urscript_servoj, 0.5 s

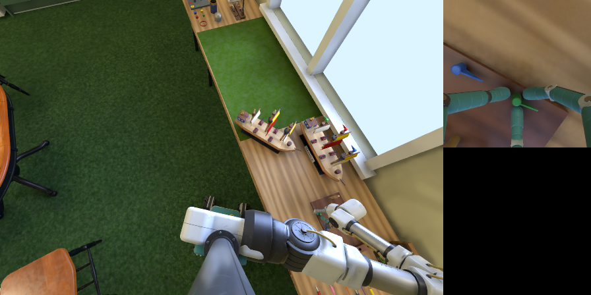R joints 53 102 -113 126 52 -41 10, 195 -519 25, -1 0 -100, 86 51 0, 18, tips 0 -17 199, 13 8 198, -13 7 198. Torso joints 473. Base. Camera 28 -1 1192, 35 8 -93, 21 -98 -1
servoj([0.9230, 1.7782, -1.9641, 2.2008, 0.9026, -0.7110, 0.1789])
rq_move(229)
set_thumb([0.000, -0.017, 0.199])
set_index([0.013, 0.008, 0.198])
set_middle([-0.013, 0.007, 0.198])
set_torso([0.473])
set_base([0.000, 0.000, 0.0000])

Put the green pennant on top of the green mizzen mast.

servoj([0.9229, 1.7777, -1.9643, 2.2000, 0.9014, -0.7105, 0.1801])
rq_move(230)
set_thumb([0.000, -0.016, 0.201])
set_index([0.013, 0.008, 0.201])
set_middle([-0.013, 0.008, 0.201])
set_base([0.000, 0.000, 0.0001])
